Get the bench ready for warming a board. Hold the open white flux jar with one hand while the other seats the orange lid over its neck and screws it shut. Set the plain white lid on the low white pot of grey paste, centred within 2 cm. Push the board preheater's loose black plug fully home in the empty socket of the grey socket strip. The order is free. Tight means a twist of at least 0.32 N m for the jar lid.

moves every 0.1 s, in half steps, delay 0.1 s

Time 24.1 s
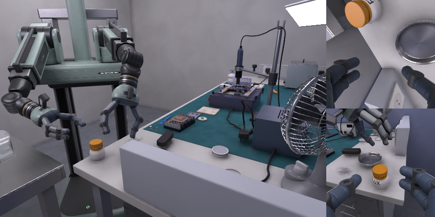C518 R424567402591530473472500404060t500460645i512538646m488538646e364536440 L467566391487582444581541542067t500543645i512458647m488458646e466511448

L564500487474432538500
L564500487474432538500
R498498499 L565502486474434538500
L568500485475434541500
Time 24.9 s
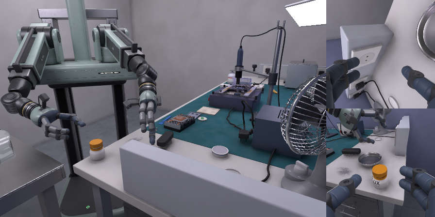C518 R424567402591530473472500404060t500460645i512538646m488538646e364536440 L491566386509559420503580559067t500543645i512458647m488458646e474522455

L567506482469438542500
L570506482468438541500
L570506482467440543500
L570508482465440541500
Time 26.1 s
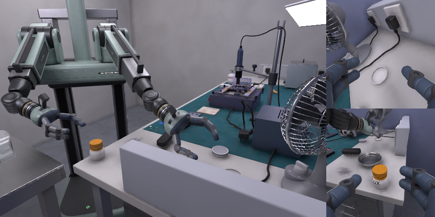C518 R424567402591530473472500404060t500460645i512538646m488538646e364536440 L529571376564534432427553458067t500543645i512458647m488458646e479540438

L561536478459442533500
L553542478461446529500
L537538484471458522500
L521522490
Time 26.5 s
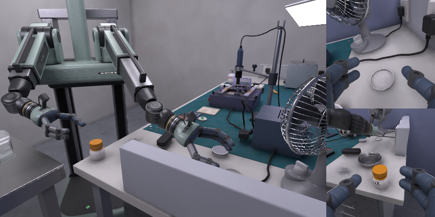C518 R424567402591530473472500404060t500460645i512538646m488538646e364536440 L541577372579533448440524424067t500543645i512458647m488458646e483546424

L507508497495490504500
L502500501
hold
hold
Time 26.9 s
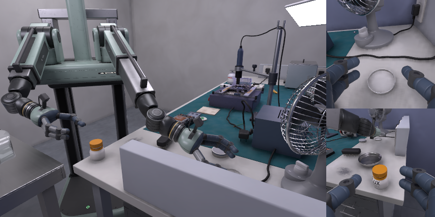C518 R424567402591530473472500404060t500460645i512538646m488538646e364536440 L544581371582534455448515416067t500543645i512458647m488458646e484549419

L507512497
L516524494
L516532494
L513532494
L505528496
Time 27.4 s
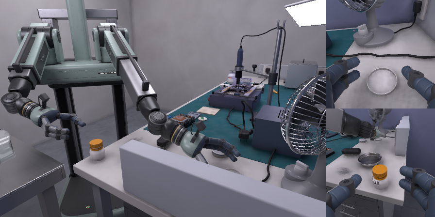C518 R424567402591530473472500404060t500460645i512538646m488538646e364536440 L546584371582534455448515416067t500543645i512458647m488458646e485552418

L501524498
L500516500
hold
hold
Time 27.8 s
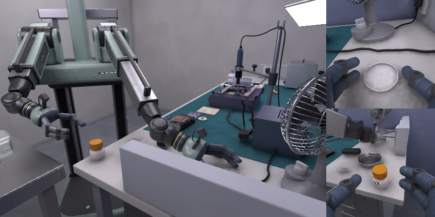C518 R424567402591530473472500404060t500460645i512538646m488538646e364536440 L546588370582534455448515416067t500543645i512458647m488458646e486556418

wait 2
Lt500489500i500511500m500511500
Lt500496500i500502500m500503500
Lt500496500i500503500m500503500
Lt500496500i500503500m500502500
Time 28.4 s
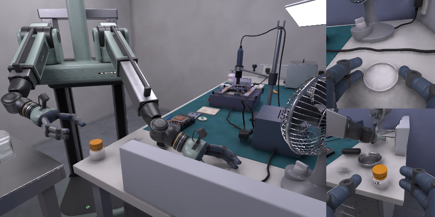C518 R424567402591530473472500404060t500460645i512538646m488538646e364536440 L546589370582534454447515416057t500538645i512464647m488464647e486556418

Lm500503500
hold
Lt500496500i500502500m500503500
Li500502500m500504500
Li500502499
Lt500496499i500502499m500505499
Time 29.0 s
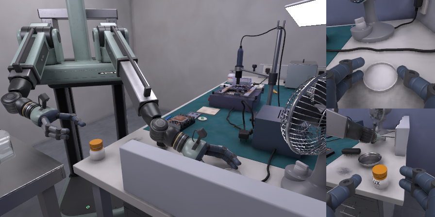C518 R424567402591530473472500404060t500460645i512538646m488538646e364536440 L546589370582534454447515416052t500535646i512467647m488465647e486556418

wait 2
L500484500
L500466500
L500452500
L499450502
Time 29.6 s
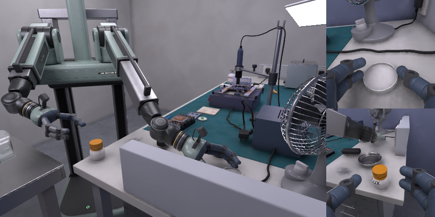C518 R424567402591530473472500404060t500460645i512538646m488538646e364536440 L547587370582534455448515416050t500534645i512469646m488465646e486555418

L500464500
hold
L500494500
hold
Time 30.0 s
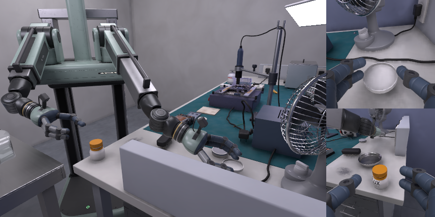C518 R424567402591530473472500404060t500460645i512538646m488538646e364536440 L546580370582534455448515416050t500534645i512469646m488465646e486549418

hold
L498480518500498500500
L497466537500496500500
L498460568500494500500
L495468593500492500500
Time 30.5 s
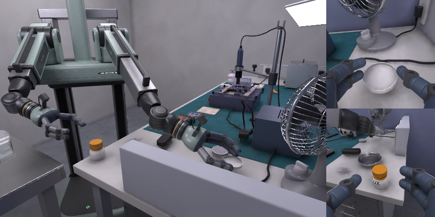C518 R424567402591530473472500404060t500460645i512538646m488538646e364536440 L546578373583534455448515416050t500534645i512469646m488465646e486547420

L496484610500492500500
L496498610500492500500
L497518594500492500500
L496530570500492500500
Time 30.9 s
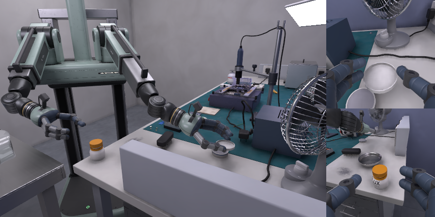C518 R424567402591530473472500404060t500460645i512538646m488538646e364536440 L546574390585534459452515414050t500534645i512469646m488465646e483543435

L498526539
L499514516
hold
hold
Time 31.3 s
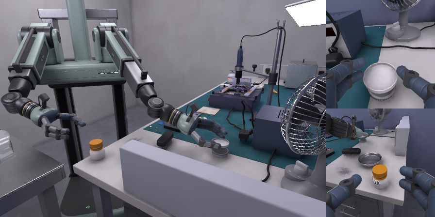C518 R424567402591530473472500404060t500460645i512538646m488538646e364536440 L545579399586534462455515412050t500534645i512469646m488465646e482546442

L500498500
L500500500
L500510500
L500524500
L500528500
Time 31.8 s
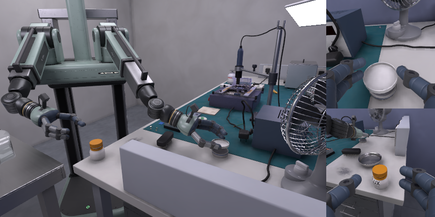C518 R424567402591530473472500404060t500460645i512538646m488538646e364536440 L545580399586534462455515412050t500534645i512469646m488465646e482546442

L500526500
L500516500
Lt500498500m500504500
Lt500499500m500501500
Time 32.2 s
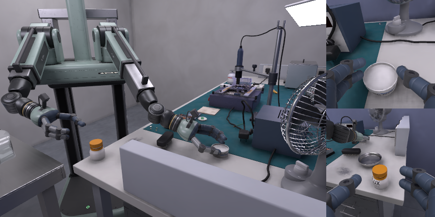C518 R424567402591530473472500404060t500460645i512538646m488538646e364536440 L546584399586534462455515412050t500534645i512469646m488465646e482551442

Lt500501500i500499500m500499500
Lt500503500i500496500m500497500
Lt500504500i500495500m500496500
hold
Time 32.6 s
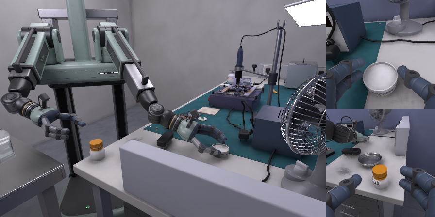C518 R424567402591530473472500404060t500460645i512538646m488538646e364536440 L546584399586534462455515412054t500536645i512467646m488463647e482551441

Li500496500m500499500
Lt500501500
Lt500501500
Li500499501
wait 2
E508499
E532498
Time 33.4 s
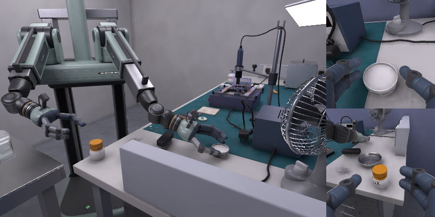C518 R424567402591530473472500404060t500460645i512538646m488538646e364536440 L546584399586534462455515412061t500539645i512462647m488461647e482551441

E565496
E595495
E610494
E605494
